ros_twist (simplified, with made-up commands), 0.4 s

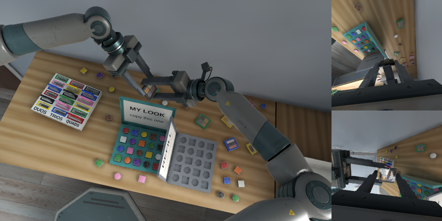R 615 -201 267, 17 80 -57, -19 -54 -82, 68. L 621 -182 283, -20 -54 -82, 94 -34 0, 57. Camera 251 -254 978, 38 -2 -93, 14 -99 7

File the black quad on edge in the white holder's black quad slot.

right_twist: {linear: {x: -0.012, y: -0.046, z: 0.001}, angular: {x: -0.06, y: 0.02, z: -0.02}}
right_gripper: {position: 0.086}
left_twist: {linear: {x: 0.019, y: 0.059, z: 0.014}, angular: {x: 0.02, y: -0.09, z: -0.10}}
left_gripper: {position: 0.052}
